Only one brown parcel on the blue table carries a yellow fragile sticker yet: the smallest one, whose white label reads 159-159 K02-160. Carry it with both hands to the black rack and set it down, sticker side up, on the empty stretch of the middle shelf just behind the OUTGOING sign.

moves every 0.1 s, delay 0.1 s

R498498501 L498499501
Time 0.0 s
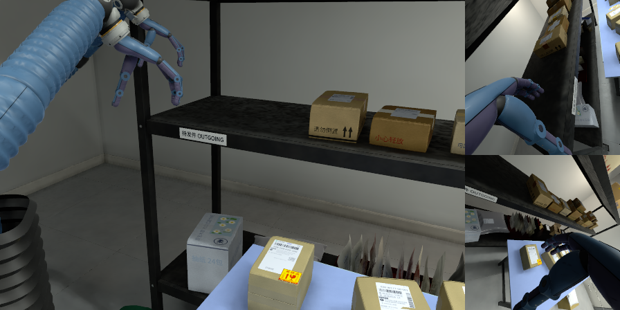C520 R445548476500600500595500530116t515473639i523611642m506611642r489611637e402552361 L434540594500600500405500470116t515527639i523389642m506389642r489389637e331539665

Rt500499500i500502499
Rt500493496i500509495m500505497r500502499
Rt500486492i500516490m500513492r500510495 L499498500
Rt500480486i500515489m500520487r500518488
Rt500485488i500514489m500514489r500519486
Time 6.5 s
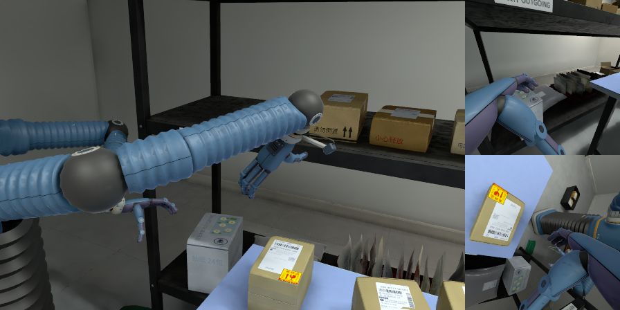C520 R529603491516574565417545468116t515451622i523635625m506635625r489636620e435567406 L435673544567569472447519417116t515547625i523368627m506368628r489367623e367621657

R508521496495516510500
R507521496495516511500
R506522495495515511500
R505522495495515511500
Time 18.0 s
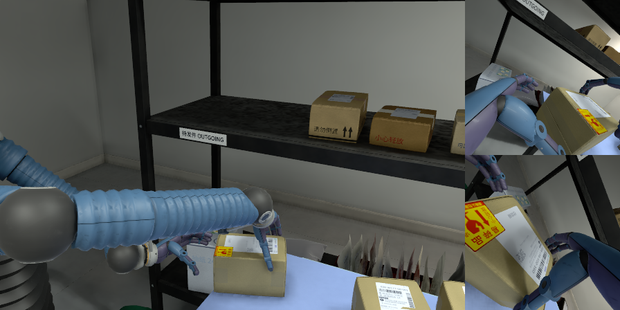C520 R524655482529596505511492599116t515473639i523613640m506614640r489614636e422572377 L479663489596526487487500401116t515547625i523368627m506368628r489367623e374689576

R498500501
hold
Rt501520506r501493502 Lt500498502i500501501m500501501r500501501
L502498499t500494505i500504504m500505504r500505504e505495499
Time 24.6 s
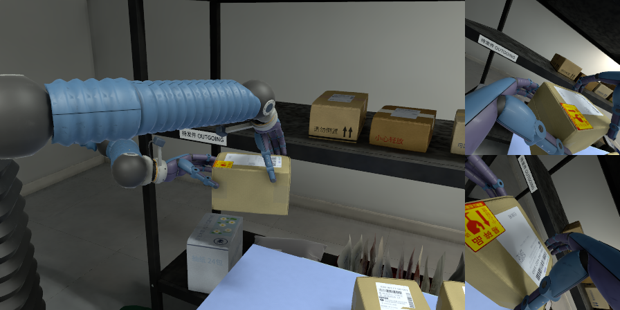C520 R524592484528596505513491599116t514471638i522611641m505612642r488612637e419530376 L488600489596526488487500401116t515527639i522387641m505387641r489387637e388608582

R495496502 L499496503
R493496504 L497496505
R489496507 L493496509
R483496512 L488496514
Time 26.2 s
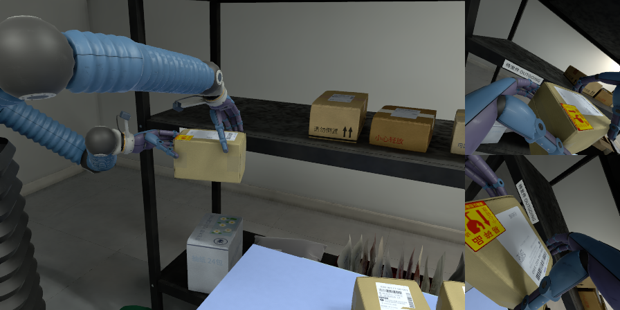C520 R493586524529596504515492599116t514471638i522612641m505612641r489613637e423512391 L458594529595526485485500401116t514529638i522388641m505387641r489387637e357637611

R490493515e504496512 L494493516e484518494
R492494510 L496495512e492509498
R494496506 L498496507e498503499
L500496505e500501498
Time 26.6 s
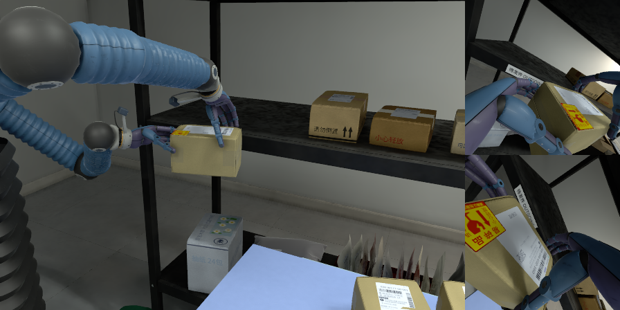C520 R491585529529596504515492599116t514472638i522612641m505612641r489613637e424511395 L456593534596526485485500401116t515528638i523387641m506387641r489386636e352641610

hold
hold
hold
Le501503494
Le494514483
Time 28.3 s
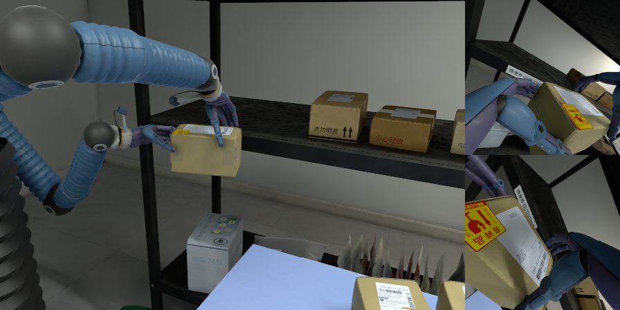C520 R491585529529596504515492599116t514472638i522612642m505613642r489613637e424510395 L456592534596526486485500401116t515527639i522387641m505387641r489386636e335664577

R496489502 L500490503e512493507
R496481503 L500482504e520487513
R496475505500499500500 L500476506t504473507m501510501e523485507
R496467511500497500500 L499468509500495500500e525485497
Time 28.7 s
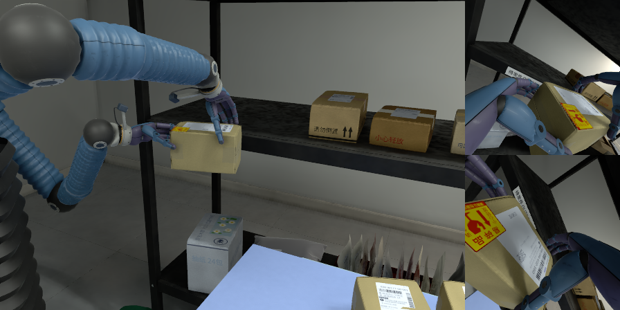C520 R491580529528596504515492599116t514472638i522612642m505613642r489613637e424509396 L456588534596525486485500401116t516527639i522387641m505387641r489386636e341659582

R496462518500494500500 L499462512500493500500e527484489
R497458528501492500500 L501459519499491500500e529481490
R499460537500492500500 L502461527499490500500e528480496
R500468547500492499500 L504469537500490500500e521483504
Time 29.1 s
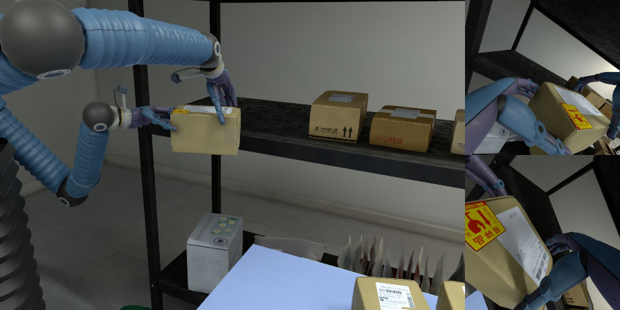C520 R491568536528596506508491599116t514472638i522612642m505613642r489613637e425507400 L456576539596525492492500400116t515526639i522387641m505387641r489386636e348655580

R501478554500491499500 L505478544500490500500e513488510
R502487557500491500500 L505487548499490500500e506492513
R502494557500491500500 L506494548499490500500e502495515
R502498557501491499500 L507498548500490500500t503474507i499517503e499497517
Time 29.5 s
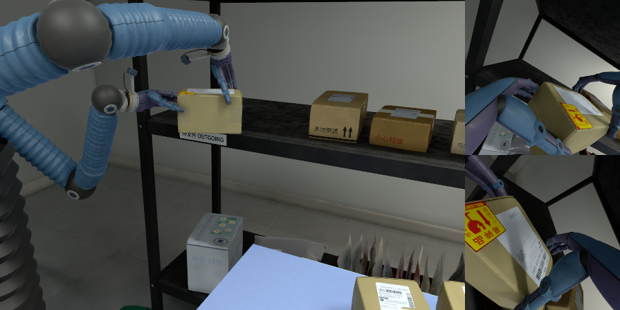C520 R494559557527596509496492600116t514472638i522612642m505613642r489613637e430507419 L458567555597526504504500400116t515526639i522387641m506387641r489386636e354650584

R502499557501491499500 L507500547500490500500e498497517
R502499557501492499500 L507500548500490500500e498497517
R501500557500492499500 L507500548500490500500e498496517
R501499558500491500500 L507500549500490500500e499496516
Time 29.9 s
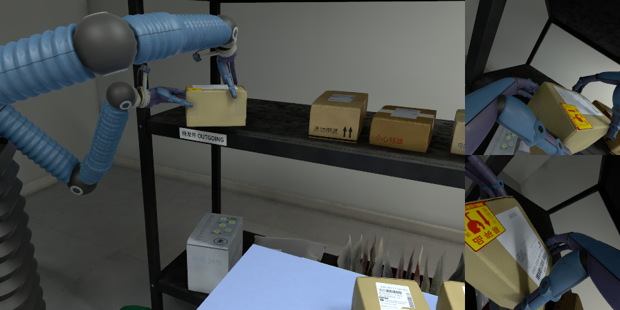C520 R496560580526596512484491598116t514472638i522612642m505613642r489613637e435513442 L461568574595526515516500401116t515526639i522387641m505387641r489386636e352649592

R501499558500491500500 L508500549499490500500e499495516
R502501556500492499500 L508501548500490500500e500495516
R501499554501492499500 L508501547500491500500e499494515
R500500548501494499500 L506501544500493500500e497496515
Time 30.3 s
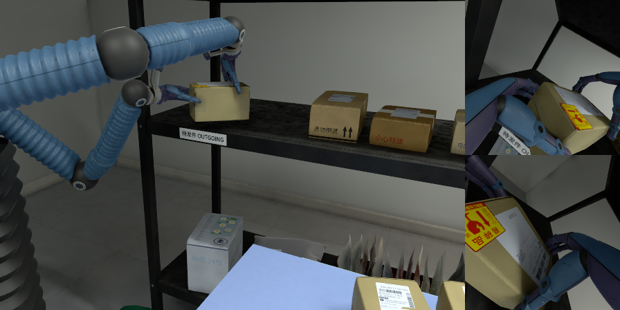C520 R499561607524596515471492595116t514472638i522612642m505613642r489613637e433522476 L465569597592526528529500404116t515527639i522387641m505387641r489386636e351647601

R500500542500496499500 L505500540500495500500e496496516
R500504532 L504505532e493500514
R499508522 L503510525e491503510
R498511511t502521507i500480503r500495501 L502512515e490505506
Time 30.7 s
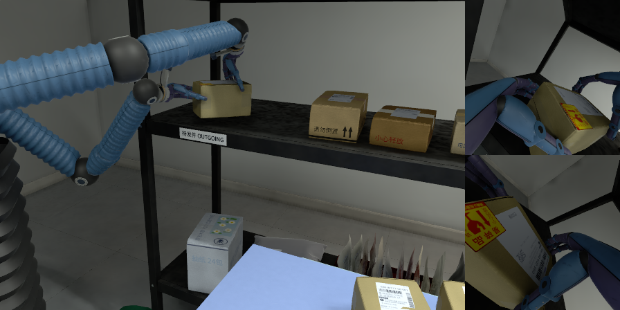C520 R500563623523596516467492594116t514472638i522612642m505613642r489613637e428525494 L466571611591526532533500406116t515526639i522387641m505387641r489386636e349646605

R498510504 L501511507e492505502
R498508499 L501508502e494504500
R497505498 L500506501e496503499
R496503498 L499505501e497503499
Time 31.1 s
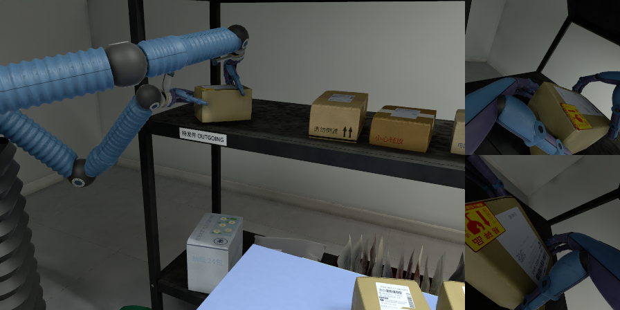C520 R501568627523596516467492594116t513470637i522612642m505612642r488612637e426529499 L467576615591526532533500406116t514527639i522387641m505387641r489386636e345648607

R496502498 L499504502e498502499
R497501498 Lt504475507i500517503m500510501r500503501e500501499
L500499501
hold
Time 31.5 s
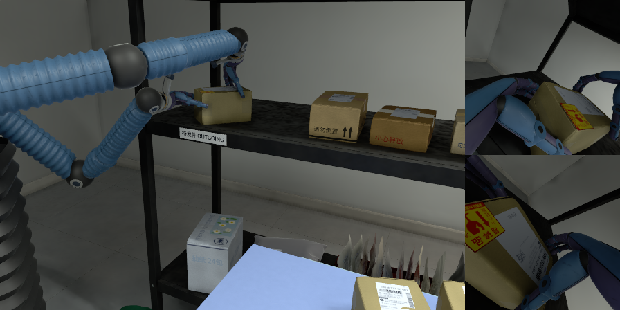C520 R500570627524596517467492594116t514470637i522612642m505612642r488613637e426530498 L467578615591526532533500406116t515527639i523387641m506387641r489386636e344649607

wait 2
Rt501511505i500491502m500496501r500498501 Lt502487505i500508502m500505501r500502500
R497499499t500501500i500500501m500500501r500500501 L499499501t499500500i500500501m500500501r500499500
Rt500499500i500501500m500501500r500501500 L498499501t500499500i500499500m500499500
R497498498i500500499m500500499r500500499 Lt500498500i500499499m500499499r500499499
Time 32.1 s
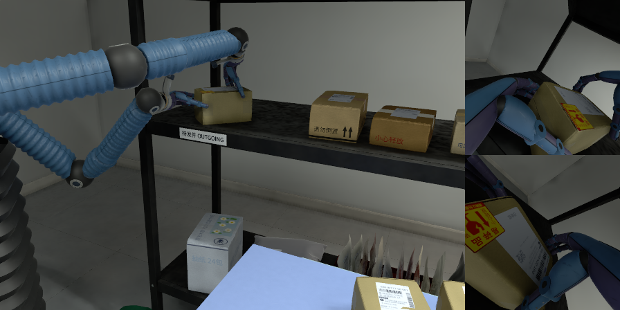C520 R501570627524596517467491594116t513470637i522613642m505613642r488613637e426530499 L467578615591526532533500406116t515530637i523387641m506387642r489386636e344649607

R496495497500500500500t500497499i500499499m500500499r500500499 L496499499t500498501r500499499
R495491497t500496498i500499500m500500499r500500499 L493498497t500498501i500499499m500499499r500498499
R494484493t501493496i500503498m500503497r500504497 L488498495t500502499i500495496m500495496r500495497
R492477488t501490494i501507495m501507494r501508494 L483497492t500508495i499491493m500491493r500492495e493505500
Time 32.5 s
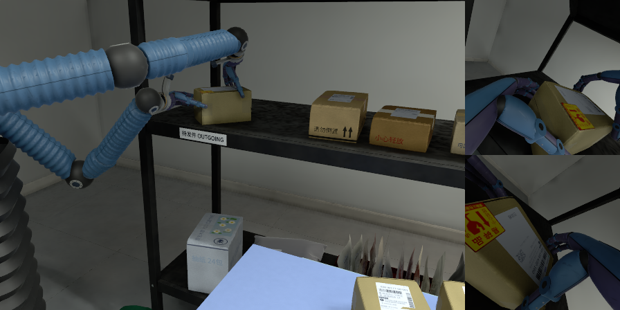C520 R500569627523596517467492594116t514469637i522616640m505616641r488615636e427529498 L466579615591526533534500406116t515531637i523385640m506385640r489384635e343650607

R489476479t501490494i501511491m501511492r501510493 L478497487t500512493i500489492m500490492r500491494e491506499
R486480470t501492494i501512491m501511492r501509493 L476497482t500511493i500489493m500490493r500489492e491507496
R485487459t500490492i500510493m501509493r501510493 L478497473t500510492i500492494m500492494r500491493e495507490
R483492452i500505496 L482497465e501506485
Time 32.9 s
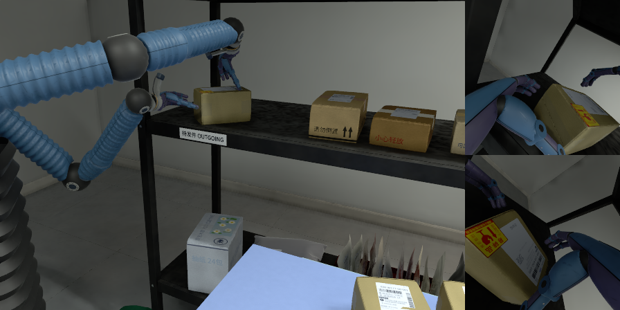C520 R496561620524596517467492594116t515458631i523626632m506626632r489625628e430523485 L457578610591526533534500406116t515542630i523373632m506374632r489374628e340652606

R482497448 L485497459e505505481
R481497447r500501499 L488496458e507503479
R481497447 L488495458e508502478
R481496447 L489495458e509501477
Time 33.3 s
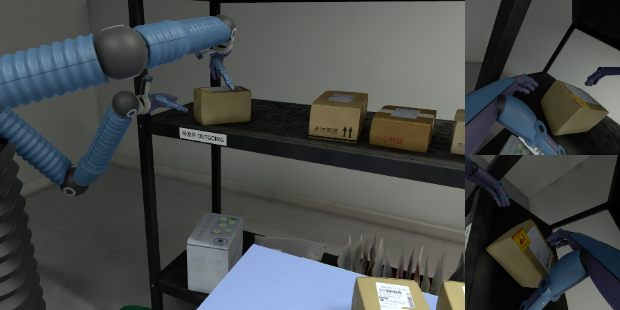C520 R489560599524596517467491594116t515453626i523631628m506631628r489632624e435518458 L451577595591526533534500406116t515547625i523369628m506369628r489368624e341655599

R482497451 L489496460e508502478
R484497456 L490496464e508501480
R486498464 L492497471e506501483
R489498472 L493497479e504500487
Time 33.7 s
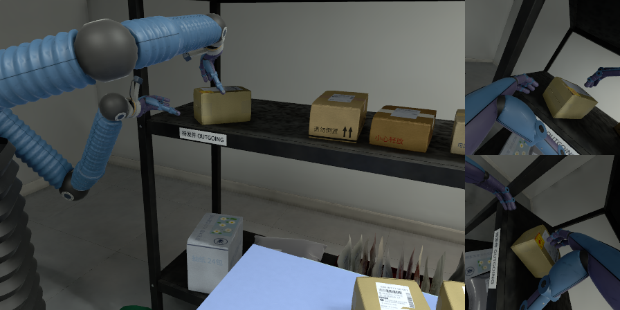C520 R482559579524595518467491594116t515453626i523631628m506631628r489632623e435515435 L447576578591526533534500406116t515547625i523369628m506369628r489368624e345655590

R492498483 L495497486e503500491
R494498491 L496498493
R496499496
L498499500
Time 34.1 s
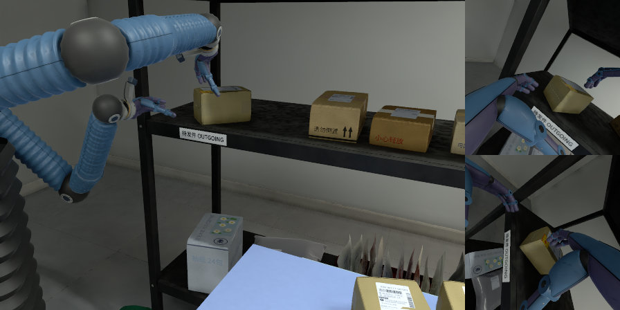C520 R479559570524596517467491594116t515453626i523631628m506631628r489632623e434514426 L445576571591526533534500406116t515547625i523369628m506369628r489368624e346655586

hold
L499498500
L499498500
hold
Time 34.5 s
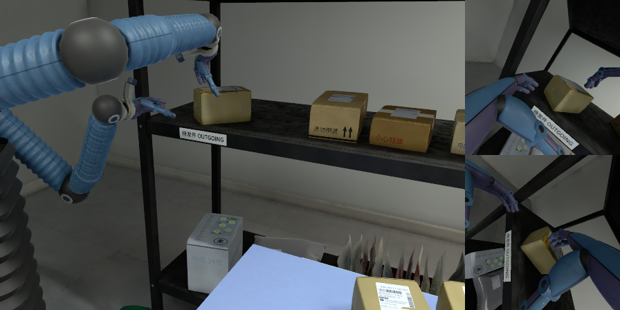C520 R479559569523596517467491594116t515453626i523631628m506631628r489632623e434514425 L445576571591526533534500406116t515547625i523369628m506369628r489368624e346655585

hold
hold
hold
hold
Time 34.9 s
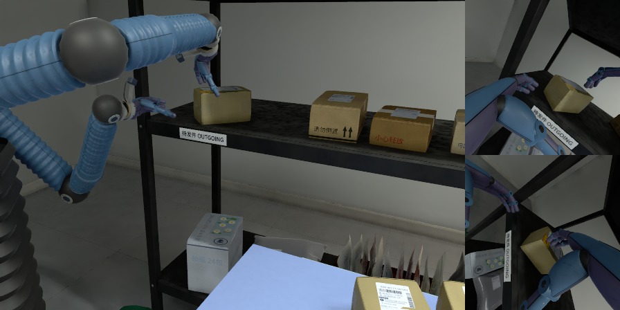C520 R479559569523596517467491594116t515453626i523631628m506631628r489632623e434514425 L445576571591526533534500406116t515547625i523369628m506369628r489368624e346655585

hold
hold
hold
hold
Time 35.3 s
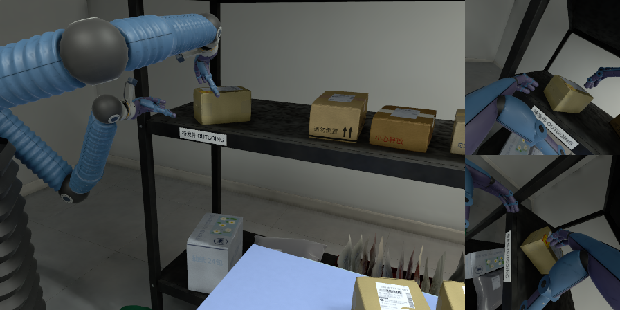C520 R479559569523596517467491594116t515453626i523631628m506631628r489632623e434514425 L445576571591526533534500406116t515547625i523369628m506369628r489368624e346655585

done
